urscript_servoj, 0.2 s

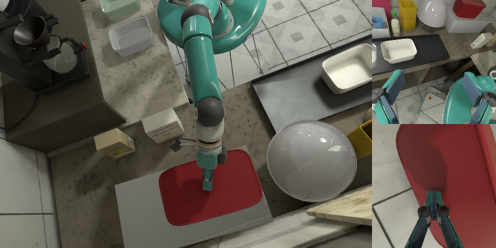R joints 56 25 53 153 -45 115, 358 -823 314, 20 -65 -73, -20 70 -68, 0. L joints -8 -1 101 37 67 115, 414 77 438, 18 -82 -55, -90 -36 25, 96. Torso joints 589. Camera 456 -855 1068, -29 21 -93, 88 44 -18
servoj([0.9689, 0.4371, 0.9199, 2.6637, -0.7861, 2.0035]) # right
rq_move(255) # right
servoj([-0.1419, -0.0181, 1.7622, 0.6404, 1.1694, 1.9989]) # left
rq_move(0) # left
set_torso([0.589])

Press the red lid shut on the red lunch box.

servoj([0.9603, 0.4587, 0.8097, 2.6988, -0.9011, 1.9505]) # right
servoj([-0.1407, -0.0202, 1.7583, 0.6399, 1.1748, 2.0008]) # left
